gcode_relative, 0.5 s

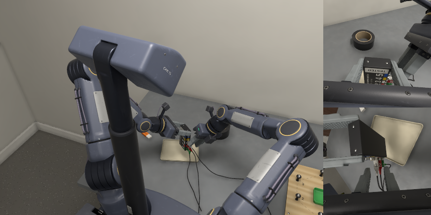R 459 88 138, -20 54 -82, 71 -50 -50, 28. L 484 150 174, 70 -49 -53, -54 -84 7, 55. Base. Camera -306 -289 1030, 64 45 -63, 54 -84 -5

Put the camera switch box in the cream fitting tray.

T1 G91 G1 X10.8 Y-106.4 Z-4.3 A-9.1 B-13.5 C-3.9 S27.7
T2 G91 G1 X0.0 Y-0.5 Z0.2 A0.0 B0.0 C0.0 S44.6
